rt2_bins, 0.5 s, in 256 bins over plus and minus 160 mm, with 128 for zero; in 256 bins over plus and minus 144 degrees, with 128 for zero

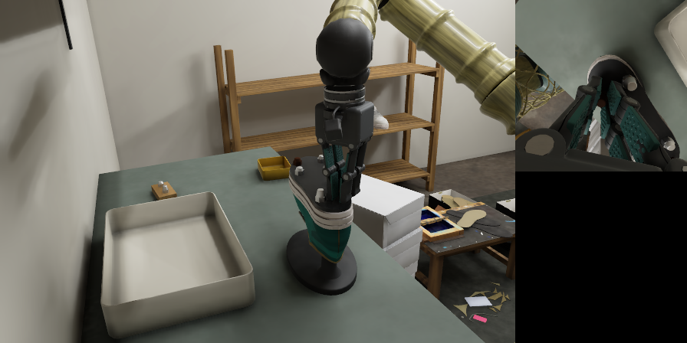R 512 -42 205, 0 -2 -100, 81 -58 1, 12. Base. Camera 581 648 517, 10 -92 -37, -99 -8 -7

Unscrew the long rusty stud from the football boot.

0 128 128 128 128 128 180 233 128 128 128
